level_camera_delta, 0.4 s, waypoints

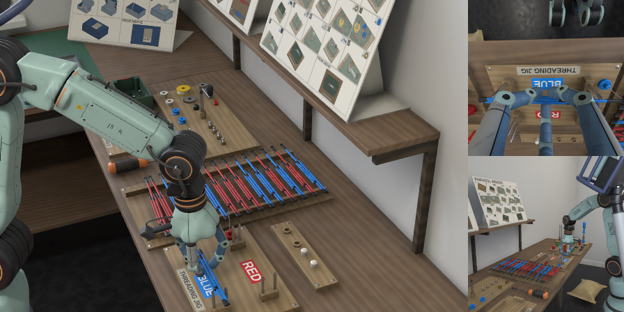R -96 892 1027, 6 100 0, 16 -1 99, 17, tips 0 -15 145, 12 5 145, -19 10 146. Base. Camera 952, -2 53 85, 100 4 0

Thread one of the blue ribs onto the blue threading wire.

R500528499500500500485t500502499i496501499m507495497 B500500500
